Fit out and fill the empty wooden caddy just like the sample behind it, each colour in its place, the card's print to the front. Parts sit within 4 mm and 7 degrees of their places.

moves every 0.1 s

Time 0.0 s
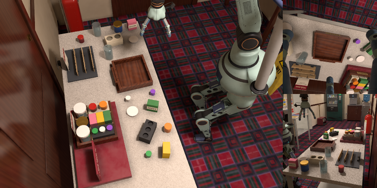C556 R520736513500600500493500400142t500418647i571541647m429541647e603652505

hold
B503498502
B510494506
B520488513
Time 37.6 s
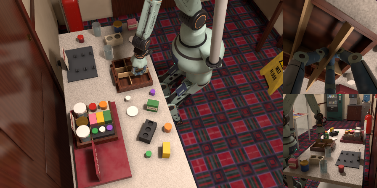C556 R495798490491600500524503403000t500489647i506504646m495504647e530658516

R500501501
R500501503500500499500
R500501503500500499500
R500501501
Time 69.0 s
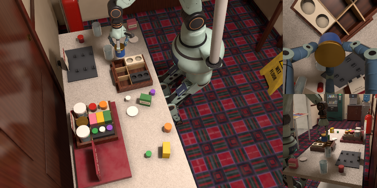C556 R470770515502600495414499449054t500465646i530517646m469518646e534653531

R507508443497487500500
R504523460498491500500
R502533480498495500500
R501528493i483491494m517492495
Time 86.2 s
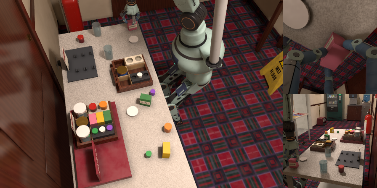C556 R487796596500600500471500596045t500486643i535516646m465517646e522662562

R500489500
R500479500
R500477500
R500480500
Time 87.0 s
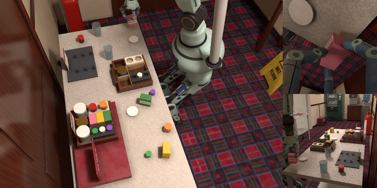C556 R487786596500600500470500595045t500486643i535517646m465517646e528658558

R500494494
R500488485500499500500
R501488467500492500500m514497497
R502491451500484500500
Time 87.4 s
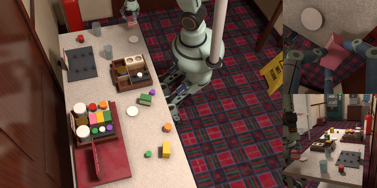C556 R487782585500600500462500593045t500486643i535517646m465517646e532655553

R503492443499477500500
R503493441498472500500
R502493441498470500500
R502493442498470500500
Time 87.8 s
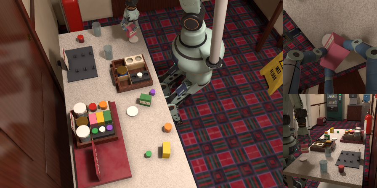C556 R487779560500600500428500570045t500486643i535517646m465517646e539651543

R503493441498470500500
R503493441497470500500
R502493441497470500500
R502493440497469501500
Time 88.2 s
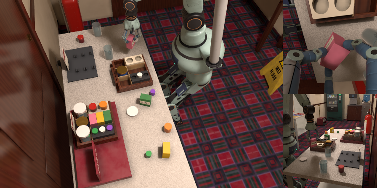C556 R488776535500600498405501531045t500486643i535517646m465517646e545649537

R503493441497469501500
R503493441498470501500
R502493441498472501500
R502494444497475501500
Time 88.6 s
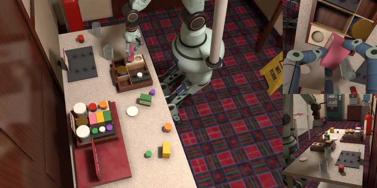C556 R488773512500600497400500492045t500486643i535517646m465517646e546649533

R502499456497483500500
R502505469498491500500
R500509484
R500509494499499500500i485498497
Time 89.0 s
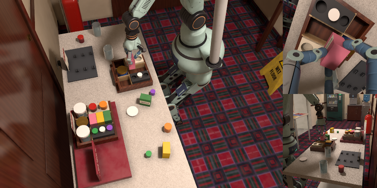C556 R489775498500600495403499476045t500486643i535517646m465517646e542650529

R500505499
hold
Rt500501500m515497497
hold
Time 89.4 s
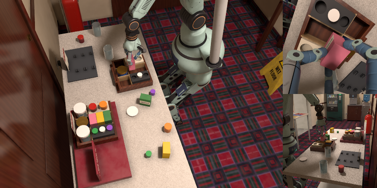C556 R489776498500600494403499476045t500486643i534517646m465517646e541650529

R500502500
R500512501500499499500i486497496m515498497
R500521501499498499500
R499518500
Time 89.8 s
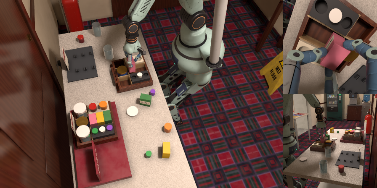C556 R489782498501600493403500474045t500486644i534517646m465517646e538652527

R499510500500499500500
R499505501
R498503501
R498503499502500501500
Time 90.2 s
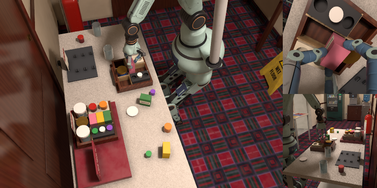C556 R488784499501600494404500473045t500486644i534517646m465517646e535653526

R499504497503500501500
R500507496503500501500
R500511497503500502500
R501513499503500501500
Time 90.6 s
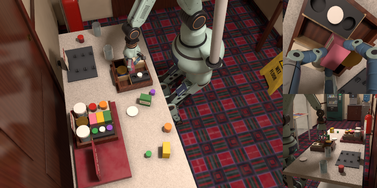C556 R488788498499600499404499473045t500486644i534517646m465517646e533655523

R501513500
R500512500
R500511500
R500507500t500502499
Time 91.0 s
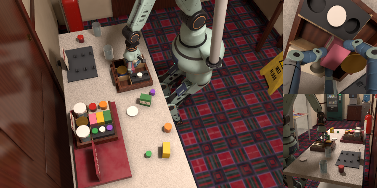C556 R488793497500600500404500473045t500486644i535517646m465517646e529657521

R500505500
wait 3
Rt500501500i489497498m511498498
Ri496499500m504499500
Rt500499500i501501500m499501500
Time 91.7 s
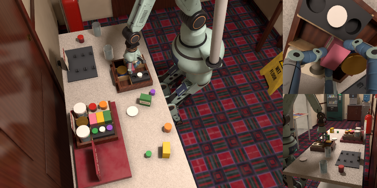C556 R488794497500600500404500473045t500486644i535517646m465517646e528658521

Rt500497500i502502500m497502500
R500501500t500494500i504503500m496503500
Rt500472502i514510500m486510500
Rt500472502i513510500m488509500
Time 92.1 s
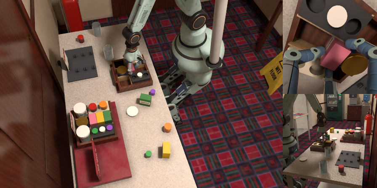C556 R488794497500600500404500473059t500477645i540520646m459520646e528658521

Rt500477502i507507500m494506500
Rt500490501i498501500m503500500
Ri493497500m507497500
Rt500498500i493496500
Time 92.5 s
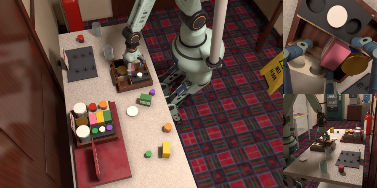C556 R488794497500600500404500473085t500455647i546527646m454526646e528658521

hold
R500499500
R500492500
R501485498
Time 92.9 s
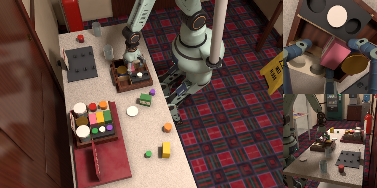C556 R488793497500600500404499473078t500453646i541523646m458523646e529657521

R506480486
R512479471500501500500
R517487456500502500500
R521495446500503499500
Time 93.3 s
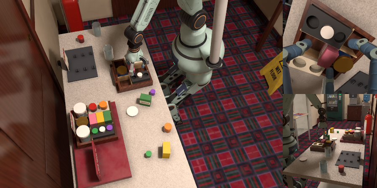C556 R492785486499600500403499475078t500453646i541523646m459523646e535655520

R522499442500504499500
R522500442499505500500
R523500442499505500500
R523499443499505499500
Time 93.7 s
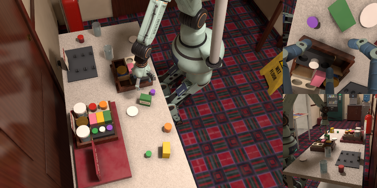C556 R501784461499600501402499481078t500453646i541523646m459523646e535658508

R523499442499505499500
R522500443499505499500
R522500443499505499500
R523500442499505499500
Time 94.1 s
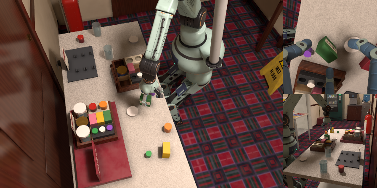C556 R509784438500600501401500488078t500453646i541523646m459523646e537664494

R523500442499504500500
R522500443499504500500
R523500442499505500500
R522499443499505500500
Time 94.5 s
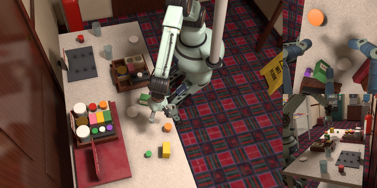C556 R520783410500600501400500496078t500453646i541523646m459523646e540674479

R522499442499505500500
R522500444499505500500
R522500444499504500500
R521501446499503499500
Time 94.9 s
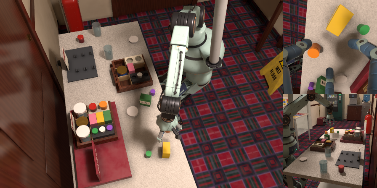C556 R529783385500600501400499503078t500453646i541523646m459523646e546690464

R516507459499502499500
R510514473499501500500
R504514488
R501511496
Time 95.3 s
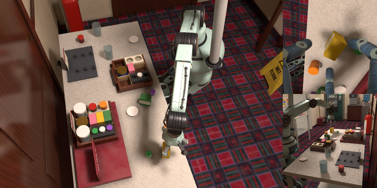C556 R534787372500600500400500505078t500453646i541523646m459523646e549706455

R499506500
hold
hold
hold
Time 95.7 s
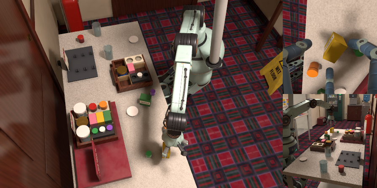C556 R533789371500600500400500505078t500453646i541523646m459523646e549706454

R499505502t500497500i503502500m498502500
R498510504
R498514504
R499515502
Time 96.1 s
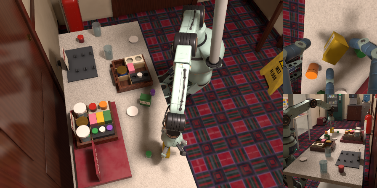C556 R533793373500600500400500505083t500451646i543525646m457525646e548706455

R500512501
R500508500
hold
hold
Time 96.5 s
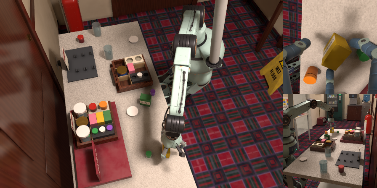C556 R533796373500600500400500505084t500450646i543525646m457525646e548708454

hold
Rt500512500i490494500m510494500
hold
Rt500512500i490494500m510494500
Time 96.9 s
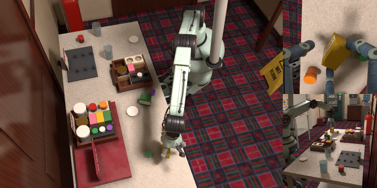C556 R533796373500600500400500505069t500459647i537522646m463522646e548708454

Rt500512500i490494500m510494500
Rt500512500i501501500m499501500
Rt500512500i501502500
Rt500512500
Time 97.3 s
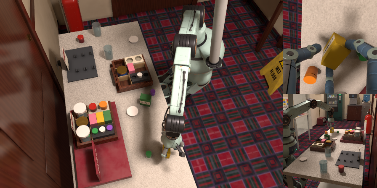C556 R533796373500600500400500505058t500474647i537521647m463521647e548708454

Rt500512500
Rt500512500
Rt500500499i497498499m503499499
Rt500500498i492495499m508496499
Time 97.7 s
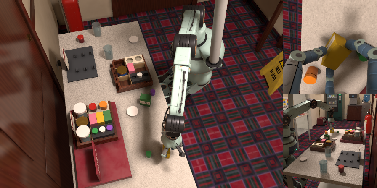C556 R533796373500600500400500505051t500484646i537521647m463521646e548708454

Rt500502496i487493497m513493497
Rt500506496i485492496m515492496
hold
Rm514495497
Rt500503499i486496497
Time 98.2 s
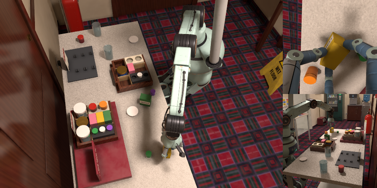C556 R533796373500600500400500505045t500486643i535517646m465517646e548708454

R500494500
R500483500
R500477500
R500479500
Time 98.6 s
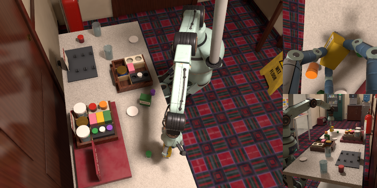C556 R533790373500600500400500505046t500485644i535517646m465517646e548705455

R500485500501500500500
R500493500m514496497
hold
hold
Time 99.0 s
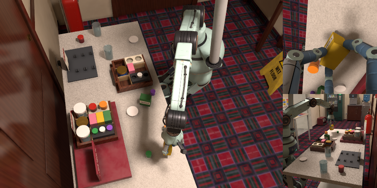C556 R533786373500600500400500505046t500485644i535517646m465517646e549704456

R499489502
R497477507
R493469524499499500500
R487469541499498500500
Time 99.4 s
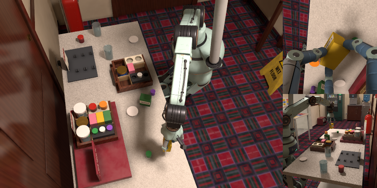C556 R532778377500600500400500505045t500485644i535517646m465517646e548695460

R483477554500497500500
R482490559500496499500i486497497
R481496561500495499500
R481497562500495500500
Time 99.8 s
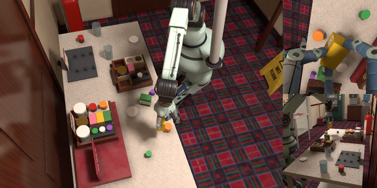C556 R524772403501600498400501499045t500486644i535517646m465517646e544672480

R481498562500495500500
R481499561500495499500
R481499561500495499500m514497497
R481498561500496500500
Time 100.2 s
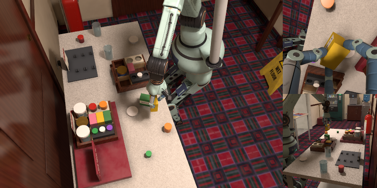C556 R518772426501600497400501492045t500486644i535517646m465517646e542660499

R480498562500496500500
R480498562500495500500
R480498562500495500500
R480499562500495500500
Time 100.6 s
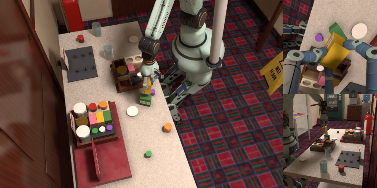C556 R509771457502600495401501484045t500486644i535517646m465517646e543652516

R480499561500495500500
R480498562501495500500i485497497
R481498561501496500500
R481499559500497500500m515497497
